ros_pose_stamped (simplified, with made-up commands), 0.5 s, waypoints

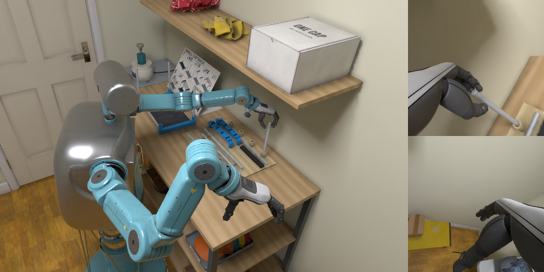R 438 -515 512, 9 -1 -100, 98 -17 9, 96, tips 15 -12 123, 21 106 124, 4 106 125. L 769 223 212, 24 -1 -97, -97 4 -24, 26, tips 15 -26 124, 24 -67 125, 6 -67 125. Base. Camera 234 -960 1122, 14 77 -62, 99 -15 4
right_pose: {position: {x: 0.4384, y: -0.5146, z: 0.5120}, orientation: {x: 0.764, y: 0.644, z: 0.029, w: 0.032}}
right_gripper: {position: 0.0960}
right_thumb: {thumb_x: 0.0150, thumb_y: -0.0120, thumb_z: 0.1231}
right_index: {index_x: 0.0212, index_y: 0.1056, index_z: 0.1243}
right_middle: {middle_x: 0.0040, middle_y: 0.1063, middle_z: 0.1253}
left_pose: {position: {x: 0.7691, y: 0.2227, z: 0.2120}, orientation: {x: -0.688, y: 0.716, z: -0.086, w: 0.082}}
left_gripper: {position: 0.0260}
left_thumb: {thumb_x: 0.0148, thumb_y: -0.0262, thumb_z: 0.1242}
left_index: {index_x: 0.0237, index_y: -0.0674, index_z: 0.1252}
left_middle: {middle_x: 0.0064, middle_y: -0.0670, middle_z: 0.1250}
base: {forward: 0.0000, left: 0.0000, turn_left: 0.000}

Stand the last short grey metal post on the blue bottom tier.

right_pose: {position: {x: 0.4381, y: -0.5151, z: 0.5129}, orientation: {x: 0.762, y: 0.646, z: 0.030, w: 0.034}}
left_pose: {position: {x: 0.7692, y: 0.2228, z: 0.2022}, orientation: {x: -0.688, y: 0.716, z: -0.086, w: 0.082}}
left_gripper: {position: 0.0215}
left_thumb: {thumb_x: 0.0148, thumb_y: -0.0292, thumb_z: 0.1242}
left_index: {index_x: 0.0237, index_y: -0.0644, index_z: 0.1252}
left_middle: {middle_x: 0.0064, middle_y: -0.0640, middle_z: 0.1250}
base: {forward: -0.0003, left: 0.0000, turn_left: 0.000}
